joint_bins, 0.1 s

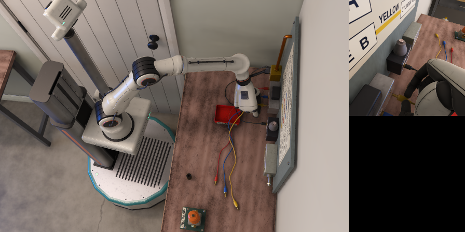R joints -30 35 79 -53 74 115, 725 254 77, 32 27 -91, 13 -96 -24, 0, tips 25 50 154, 27 77 157, 9 64 88, -15 61 79, -31 59 72. Torso joints 458. Base. Camera 727 -517 1739, -21 34 -92, 95 29 -11

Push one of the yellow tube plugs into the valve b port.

128 129 126 128 129 127 0 127 126 129 128 130 128 128 128 128 128 128 128 128 128 128 128 128 128 128
